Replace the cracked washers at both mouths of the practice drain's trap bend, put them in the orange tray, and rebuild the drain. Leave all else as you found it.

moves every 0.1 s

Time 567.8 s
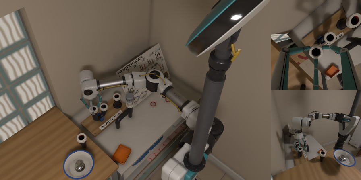C551 R428837488500600500594500465047t500471698i527515699m474516699e520760481

R500499498500506500500t500499500i501501500
R500499498500510501500t500499500i501501500m498501500
R500499498500528501500t500499500i501501500m498501500e500498500
R501499499500547500500t500497500i502501500m497502500
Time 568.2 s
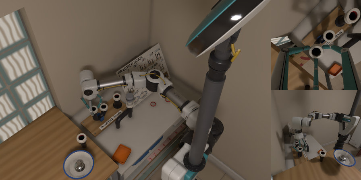C551 R428837488500600500588500452053t500468699i530517700m472517699e520760481

R501498499500561500500t500497500i502501500
R500498498500566500500i502501500e497498498
R500499499500568500500t500498500m499500500
R500499499500568500500m499500501
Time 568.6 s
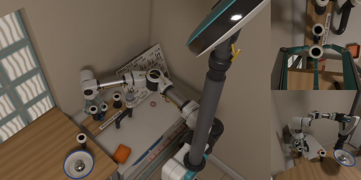C551 R428837488500600500530500405058t500465699i532518699m470518699e520759481

R500499499500568500500t500498501e498499498
R501499499500568500500m499500500
R501498499501568500500
R501499498500568500500e499497499
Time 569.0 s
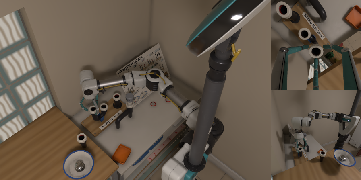C551 R428837488500600500451500413060t500463700i532518699m468518699e520758481

R500499498500568500500
R500499498500568500500
R500498498500568500500e498498498
R501498499500568500500
